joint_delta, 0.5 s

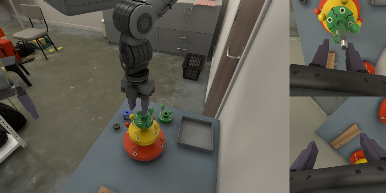R joints -28 129 11 126 -52 15 144, 376 -380 1149, 0 0 -100, 0 100 0, 94. L joints 92 -2 -111 87 -69 3 115, 422 -57 1029, 0 0 -100, 90 43 0, 38. Torso joints 573. Base. Camera 744 -276 1429, -59 45 -67, 61 79 -1

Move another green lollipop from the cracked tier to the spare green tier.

L475494485478515485485500 B500500500
